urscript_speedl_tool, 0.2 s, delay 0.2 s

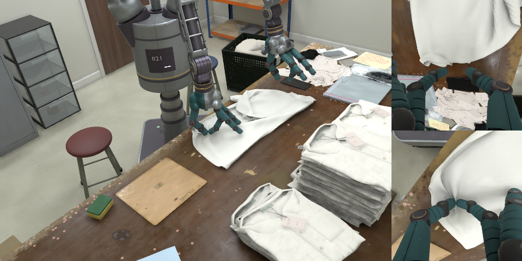R -46 1062 1417, 1 100 -2, 100 -1 4, 0, tips 0 -17 229, 37 149 219, 0 10 229, -37 148 220. L 375 988 1750, 17 97 -20, -63 26 73, 53, tips 0 42 232, 37 -164 207, 0 -39 235, -37 -164 207. Camera 1851, -6 60 80, 99 10 0

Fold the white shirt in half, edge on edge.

speedl(in_tool([0.000, 0.000, 0.000, 0.00, 0.00, 0.00]), a=5) # right
rq_move(253) # right
set_thumb([0.000, -0.014, 0.007]) # right
set_index([0.000, 0.000, 0.000]) # right
set_middle([0.000, 0.023, 0.010]) # right
set_ring([0.000, -0.013, 0.007]) # right
speedl(in_tool([0.000, 0.000, 0.000, 0.00, 0.00, 0.00]), a=5) # left
rq_move(188) # left
set_thumb([0.000, 0.000, 0.000]) # left
set_index([0.000, 0.000, 0.000]) # left
set_middle([0.000, 0.000, 0.000]) # left
set_ring([0.000, 0.000, 0.000]) # left
